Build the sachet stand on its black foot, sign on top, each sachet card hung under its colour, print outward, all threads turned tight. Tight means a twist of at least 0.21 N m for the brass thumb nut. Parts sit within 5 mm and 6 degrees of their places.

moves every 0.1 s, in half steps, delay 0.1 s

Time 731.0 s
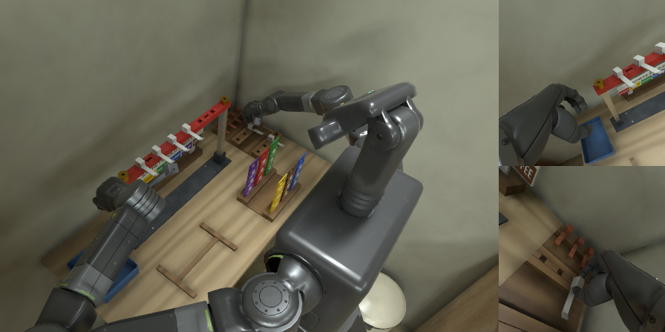C548 R534769549511598516419500558007t515531624i515562625m507543569r490540561l479540554e590677478 L446702393499598522580514441031t515477625i524430625m506430625r490460566l478461559e445660290

R497420478
R495410461m500500497r500501498l500500498
R493406447
R491402440
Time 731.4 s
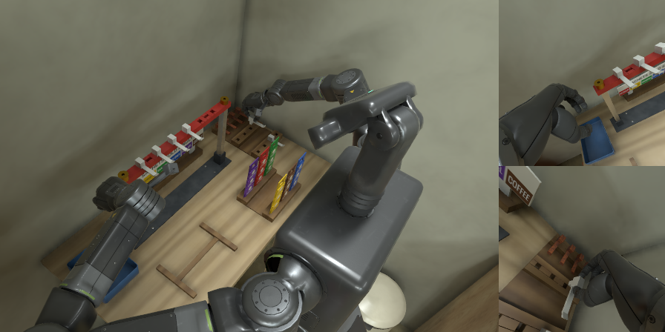C548 R533754544511598516419499558007t515531624i515562625m507544566r491540558l479540552e600662481 L446702393499598522580514441031t515477625i524430625m506430625r490460566l478461559e445659290

R491400437m500501498r499501499l500501499
R491400437
R491400437
R491402437m500501499r500501499l500501500
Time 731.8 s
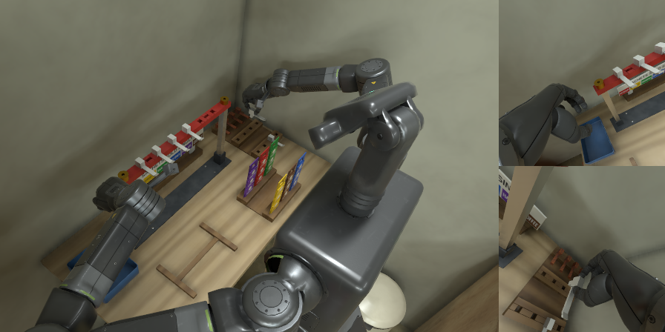C548 R531734532511598516419499558007t515531624i515562625m507544563r490541557l479541551e612655479 L446702393499598522580514441031t515477625i524430625m506430625r490460566l478461559e445659290

R488402437e532474492 Le500502500
R486402436e525474491
R483402434
R480408431498502499500
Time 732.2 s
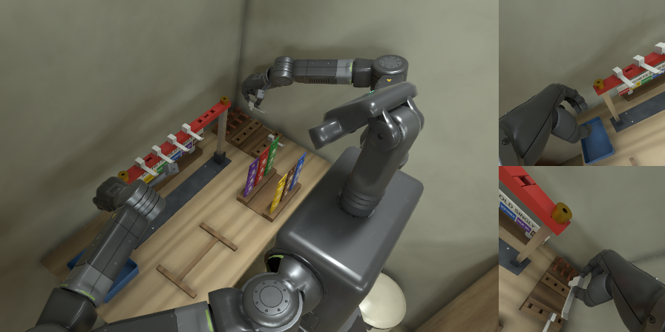C548 R528715520511598516419499558008t515531624i515562625m507545563r490542556l478542551e618650477 L446702393499598522580514441031t515477625i524430625m506430625r490460566l478461559e445660290

R471412430
R461416427
R454424426
R441438426e447464510
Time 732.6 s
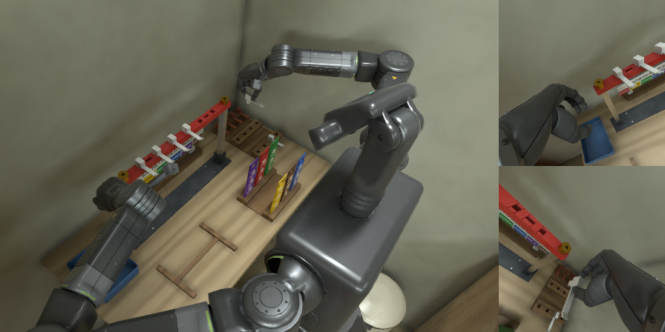C548 R522698506511598516419499559008t515531624i515562625m507545563r490542556l478542551e614646478 L446702393499598522580514441031t515477625i524430625m506430625r490460566l478461559e445660290

R431456426e427460509
R418472429
R410492433498500499500
R404506438
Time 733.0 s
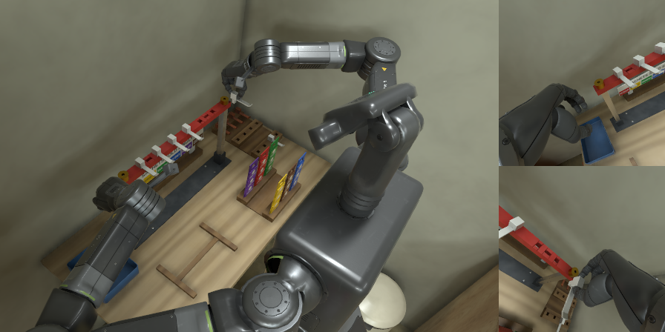C548 R507690492511598516419500559008t515531624i515562625m507545563r490542556l478542551e597639480 L446702393499598522580514441031t515477625i524430625m506430625r490460566l478461559e445660290

R403512440
R418520449e409492490
R439528461e432500490
R467526477e464504495
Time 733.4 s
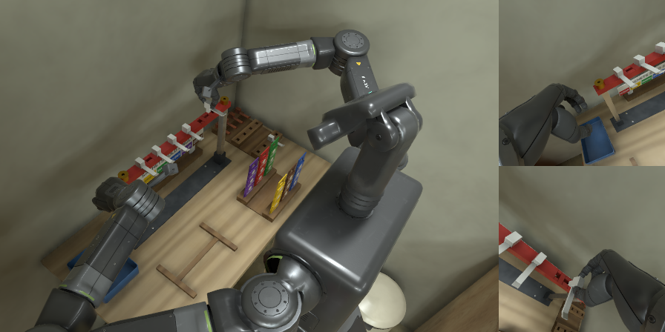C548 R488694481512598515419501559008t515531624i515562625m507545563r490542556l478542551e578638479 L446702393499598522580514441031t515477625i524430625m506430625r490460566l478461559e445660290

R490516490
R501502498
hold
hold
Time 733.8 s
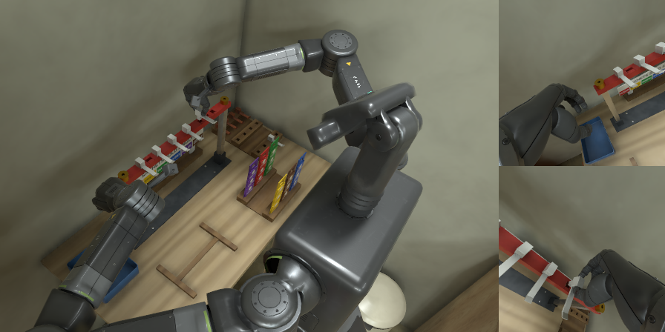C548 R485697480512598515419501559008t515531624i515562625m507545563r490542556l478542551e576639479 L446702393499598522580514441031t515477625i524430625m506430625r490460566l478461559e445660290

hold
hold
hold
R503498500
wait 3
R501500498
R500504500498502499500
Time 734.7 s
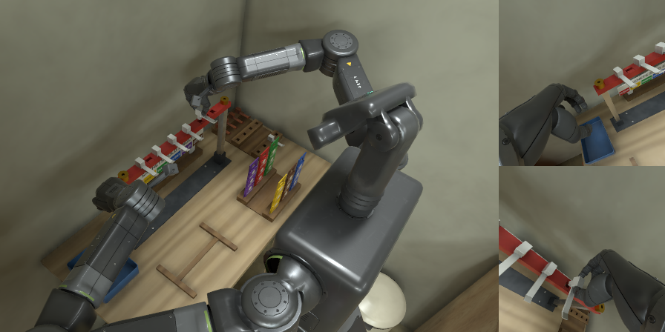C548 R485697480512598515419500559008t515531624i515562625m507545563r490542556l478542551e576639479 L446702393499598522580514441031t515477625i524430625m506430625r490460566l478461559e445660290

R500508500497502498500
R501508498497502498500
R501508498
R501508498
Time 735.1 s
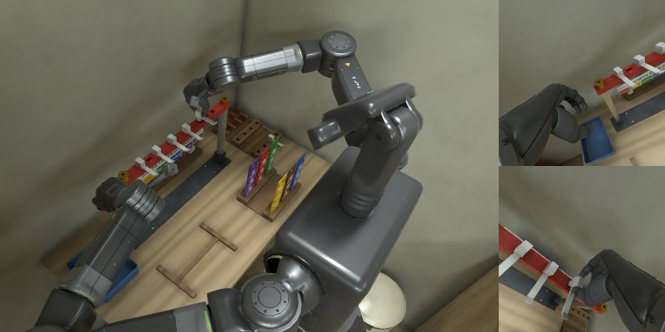C548 R485699480513598513420503560008t515531624i515562625m507545563r490542556l478542551e575639479 L446702393499598522580514441031t515477625i524430625m506430625r490460566l478461559e445660290

R503508500
R504508498
R504508498
R501508498
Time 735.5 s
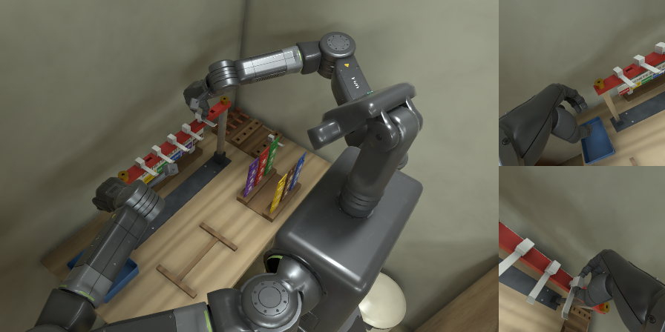C548 R485701480513598513420503560008t515531624i515562625m507545563r490542556l478542551e575640479 L446702393499598522580514441031t515477625i524430625m506430625r490460566l478461559e445660290

R501508498
R501508498
R501506498
hold
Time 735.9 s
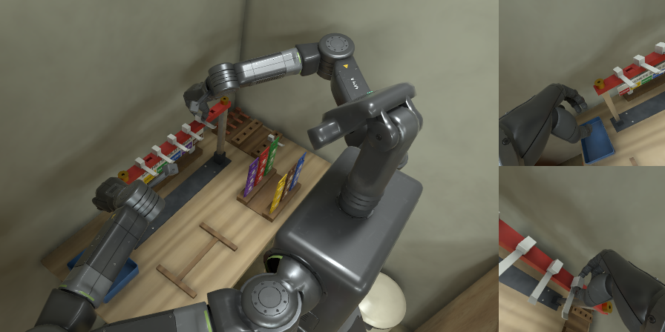C548 R485703480513598513420503560008t515531624i515562625m507545563r490542556l478542551e574641479 L446702393499598522580514441031t515477625i524430625m506430625r490460566l478461559e445660290

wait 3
Rt502514496i502486496r500501499
Rt501505499i501495499r500501500
Rt500499500i500501500r500499500
Rt500499500i500501500r500499500
Rt500498500i500502500
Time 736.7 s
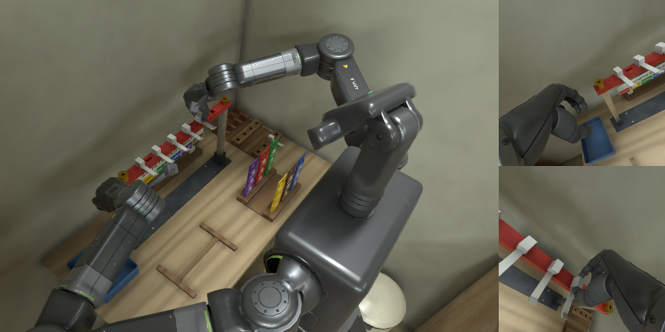C548 R485703480513598513420503560010t515530624i515564625m507545563r490542556l478542551e574641479 L446702393499598522580514441031t515477625i524430625m506430625r490460566l478461559e445660290

Rt500498500i500502500
Rt500496500i500504500
Ri500503500
Rt500497500m500499505r500499504l500499503
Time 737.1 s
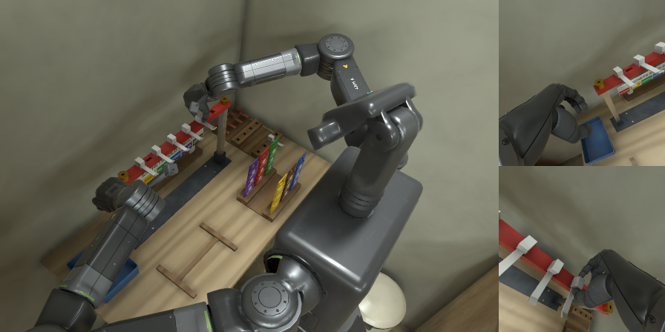C548 R485703480513598513420503560015t515527624i515567625m507545563r490541556l478542551e574642479 L446702393499598522580514441031t515477625i524430625m506430625r490460566l478461559e445660290

Ri500501500m500499506
R503494500t500499500i500501500m499500506r500499507l501498506
R503476500i500501500m499500506
R507454501m500499505r500500504l500500503
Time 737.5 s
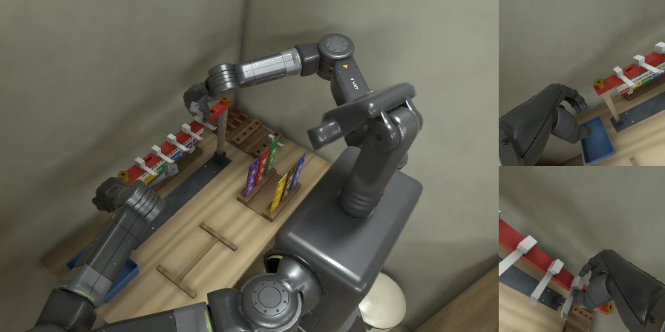C548 R485703480513598513420503560017t515525624i515569625m506544569r490540562l479540556e575641479 L446702393499598522580514441031t515477625i524430625m506430625r490460566l478461559e445660290

R530450513497500500500m500499504r500500502l500500502
R560464531m500500502r500500502l500500502e568488510
R586486546497500500500e594502512
R599502552494500501500m500500501e602514508
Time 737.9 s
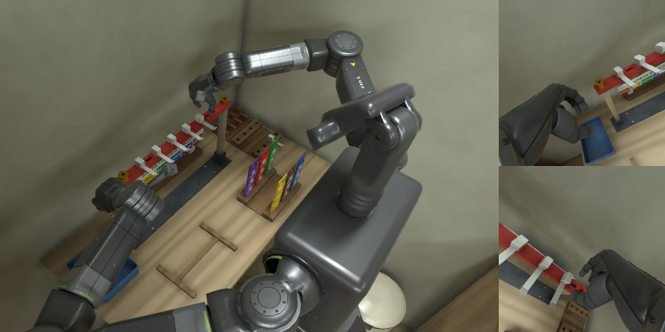C548 R493695484513598512420503560017t515524624i515570625m506543573r490540565l479539559e587639480 L446702392499598522580514441031t515477625i524430625m506430625r490460566l478461559e445660290

R604514555e609524503
R601520556494500501500
R595530553
R590542557496500499500
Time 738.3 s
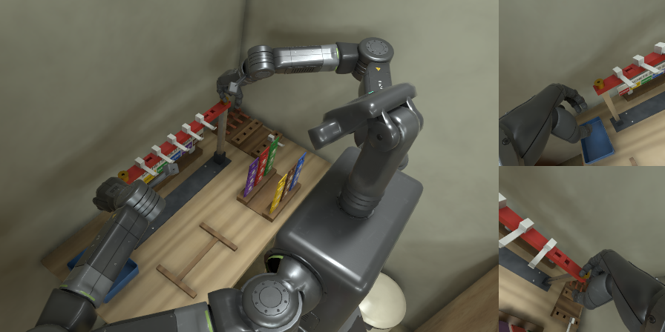C548 R513698495512599508420505560017t515524624i515570625m506543574r490540566l479539559e609645480 L446702393499598522580514441031t515477625i524430625m506430625r490460566l478461559e445660290

R583556556496500499500
R574566558494500501500
R566574556494498501500
R560578557494498501500
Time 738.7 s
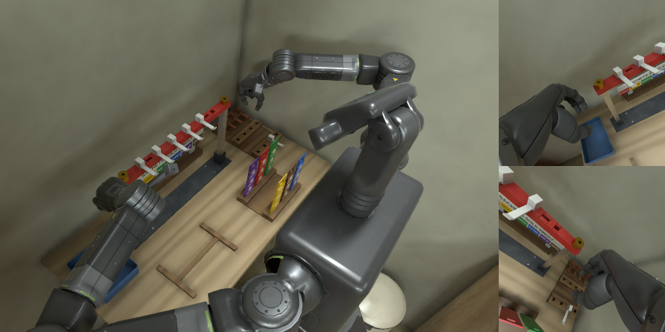C548 R530711506512599505420507560017t515524624i515570625m506543574r490540566l479539559e622651476 L446702393499598522580514441031t515477625i524430625m506430625r490460566l478461559e445660290

R554584554494500501500
R550588554
R544592551497500500500
R542592550496500502500e487508507
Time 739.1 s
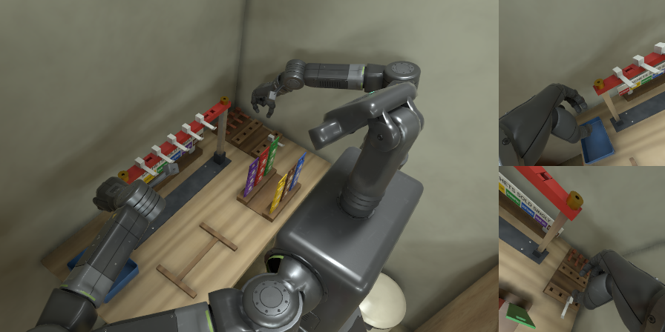C548 R541728517512599501420509559017t515524624i515570625m506543574r490540566l479539559e624655475 L446702393499598522580514441031t515477625i524430625m506430625r490460566l478461559e445660290

R539592551496500502500
R541590552496500502500
R540592549
R539592548497500500500
